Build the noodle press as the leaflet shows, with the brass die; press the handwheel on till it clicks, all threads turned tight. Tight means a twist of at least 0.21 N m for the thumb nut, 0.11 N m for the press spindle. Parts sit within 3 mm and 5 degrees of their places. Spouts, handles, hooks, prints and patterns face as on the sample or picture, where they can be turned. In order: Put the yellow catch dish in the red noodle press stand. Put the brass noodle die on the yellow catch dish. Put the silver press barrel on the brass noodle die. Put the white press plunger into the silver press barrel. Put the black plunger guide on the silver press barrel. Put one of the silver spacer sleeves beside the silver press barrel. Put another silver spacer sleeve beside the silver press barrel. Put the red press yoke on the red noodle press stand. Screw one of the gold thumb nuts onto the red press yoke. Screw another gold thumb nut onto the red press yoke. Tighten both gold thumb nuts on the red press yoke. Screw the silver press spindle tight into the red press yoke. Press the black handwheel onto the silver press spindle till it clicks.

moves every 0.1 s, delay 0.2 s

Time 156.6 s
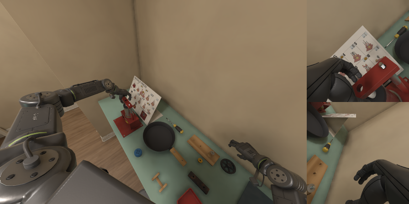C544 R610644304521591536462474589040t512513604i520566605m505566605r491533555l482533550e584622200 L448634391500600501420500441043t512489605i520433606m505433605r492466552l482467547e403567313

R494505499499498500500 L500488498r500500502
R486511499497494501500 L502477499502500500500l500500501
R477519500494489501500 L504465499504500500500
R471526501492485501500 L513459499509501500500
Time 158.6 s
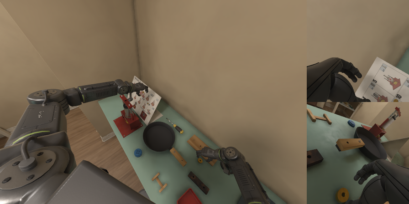C544 R581686307500600501415500553040t512513604i520566605m505566605r491533555l482533550e586620228 L481619395512590541416532456043t512489605i520433606m505433605r492466556l482468549e407567316

R500500499
hold
hold
hold
L500500499
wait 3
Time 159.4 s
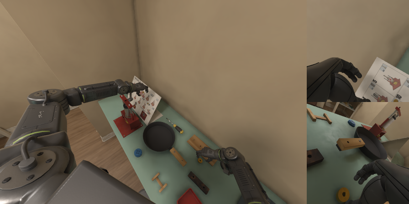C544 R581686307500600501415500553040t512513604i520566605m505566605r491533555l482533550e586620228 L481619396512590541416531456043t512489605i520433606m505433605r492466556l482468549e407567316

hold
R500506499
R500513499
R499521499
R500524499
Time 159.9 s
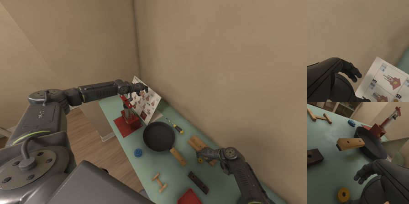C544 R581687307500600501415500553040t512513604i520566605m505566605r491533555l482533550e586620228 L481620396512590541416531456043t512489605i520433606m505433605r492466556l482468549e407567316

R500524499499500500500
R500520499
R500514499
hold
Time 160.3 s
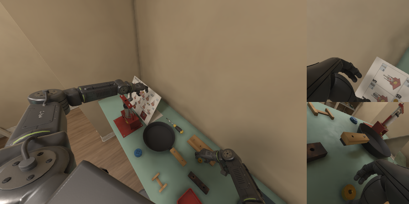C544 R581694307500600500415499553040t512513604i520566605m505566605r491533555l482533550e584621232 L481620396512590541416531456043t512489605i520433606m505433605r492466556l482468549e407567316

hold
hold
hold
Rt500503500i500497500m500498500
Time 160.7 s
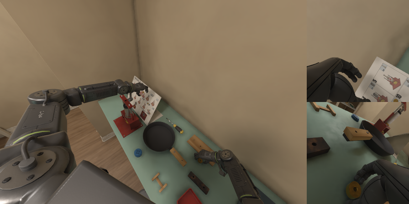C544 R581698307500600500415500553040t512513604i520566605m505566605r491533555l482533550e582620234 L481620396512590541416531456043t512489605i520433606m505433605r492466556l482468549e407567316

Rt500505500i500495500m500496500
Rt500505500m500496500
Rt500505500i500495500m500496500
Rt500504500i500495500m500496500
Rt500504500m500496500
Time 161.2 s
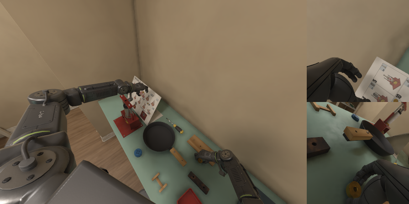C544 R581698307500600500415500553032t512517604i520561605m505562605r491533555l482533550e582620234 L481620396512590541416531456043t512489605i520433606m505433605r492466556l482468549e407567316

Rt500501500i500495500m500496500
Rt500499500i500501500m500496500
Ri500501500m500496501
Rm500496500
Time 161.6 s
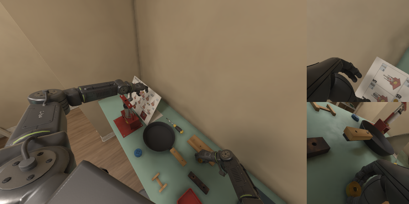C544 R581698307500600500415500553026t512519605i520557606m505557605r491533555l482533550e582620234 L481620396512590541416531456043t512489605i520433606m505433605r492466556l482468549e407567316

Rt501505499i500497499m500499499
Rt501511498i499494499m500498498r500501498l500500498
Rr500500497l501500498
Rm500497499
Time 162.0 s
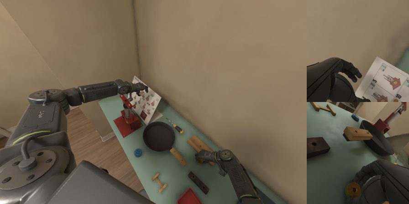C544 R581698307500600500415500553025t513519604i520557605m505556605r491533555l482533550e582620234 L481620396512590541416531456043t512489605i520433606m505433605r492466556l482468549e407567316

Rt500511498i499494499m500496499r500500498l501500498
Rt500512497i499493498m500495498r500500498
Rr500500498l500500498
Rt501512497r500500498l500500498
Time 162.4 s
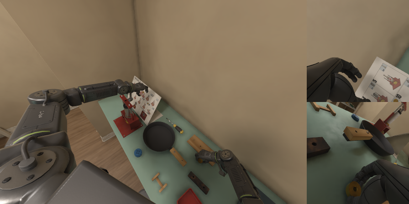C544 R581698307500600500415500553023t512520604i520557605m506556605r492534552l482533547e582620234 L481620396512590541416531456043t512489605i520433606m505433605r492466556l482468549e407567316

Rr500500498
R500496498 L502500495t500499500i500501500m500501500
R500490498t502512497r500501498l500501498 L504502489500501500500
R500478498501501500500 L507506477500502499500
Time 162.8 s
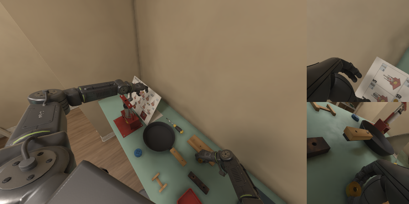C544 R581698307500600500415500553023t512520604i520557605m506556605r492533550l482533545e582620234 L481620396512590541416531456043t512489605i520433606m505433605r492466556l482468549e407567316

R501463498501504500500 L512510463499504499500
R502450496500508500500 L516515449499506498500
R503443493500514500500t501514496i500493498m499494498r500501499l500501499 L520518440498507497500
R502442489499518501500t501516496i499492498m499493498 L522521435498509497500
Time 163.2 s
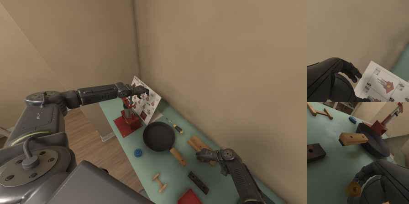C544 R581690306500600500417500555023t512520604i520557605m506556605r492534548l482534544e584621230 L484622388514590540415532458042t512488605i520434606m505434605r492466556l482468549e405568314

R501444486500520501500t501517495i499491497 L523522433498510496500
R499452485499518501500r500501499 L523522433498511496500
R498463487500513501500 L523522433498512496500
R498475491i499491498 L523523433498512496500
